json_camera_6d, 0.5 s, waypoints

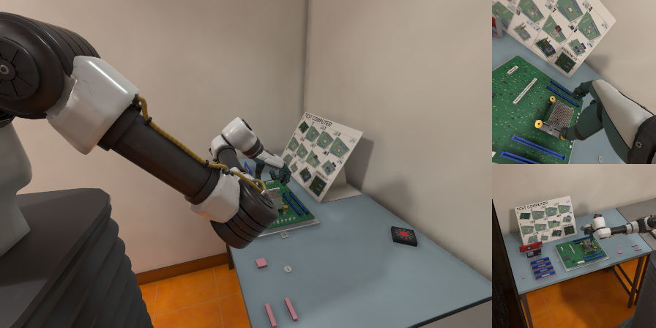R 86 66 772, 6 91 41, 97 -15 19, 70, tips 15 4 125, 24 89 126, 7 90 125, -10 41 66, -22 39 60. Base. Camera 510, -6 -91 -41
{"arm": {"position": [0.086, 0.066, 0.772], "rotation": [-0.237, -0.383, 0.893, 0.970, -0.146, 0.194], "gripper": 0.070, "thumb": [0.015, 0.004, 0.125], "index": [0.024, 0.089, 0.126], "middle": [0.007, 0.090, 0.125], "ring": [-0.010, 0.041, 0.066], "little": [-0.022, 0.039, 0.060]}, "base": [0.000, 0.000, 0.000]}

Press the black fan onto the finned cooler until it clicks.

{"arm": {"position": [0.085, 0.065, 0.769], "rotation": [-0.237, -0.383, 0.893, 0.970, -0.147, 0.195], "gripper": 0.071, "thumb": [0.015, 0.005, 0.125], "index": [0.023, 0.089, 0.125], "middle": [0.007, 0.090, 0.125], "ring": [-0.010, 0.041, 0.065], "little": [-0.022, 0.039, 0.059]}, "base": [0.008, -0.007, -0.018]}
